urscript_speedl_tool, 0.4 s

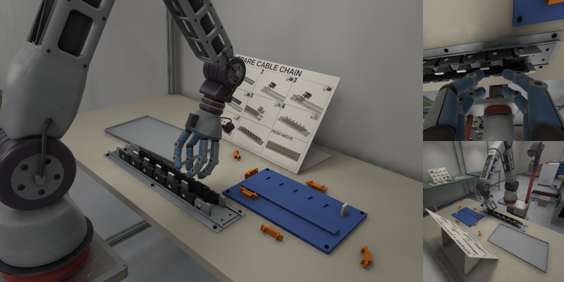R -40 418 738, -30 92 -24, 62 0 -78, 31, tips 18 -23 147, 18 23 146, -18 23 146, -18 -23 146. Base. Camera 1341, 1 42 91, 100 -3 0

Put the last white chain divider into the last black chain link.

speedl(in_tool([0.154, 0.174, -0.071, 0.35, 0.16, 0.95]), a=5)
rq_move(192)
set_thumb([0.000, 0.000, 0.000])
set_index([0.000, 0.000, 0.000])
set_middle([0.000, 0.000, 0.000])
set_ring([0.000, 0.000, 0.000])
set_base([0.000, 0.000, 0.000])
